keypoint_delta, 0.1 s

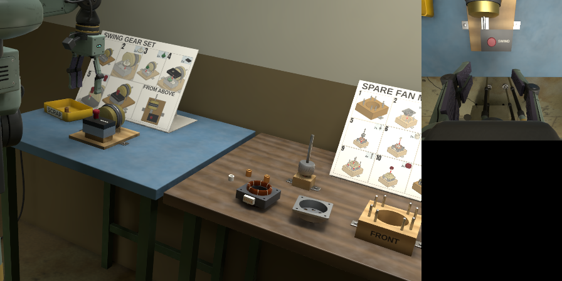R -318 372 1366, 0 100 0, 87 0 -49, 70. Base. Camera 554, 4 34 94, 99 -10 0

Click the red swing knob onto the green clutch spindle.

done
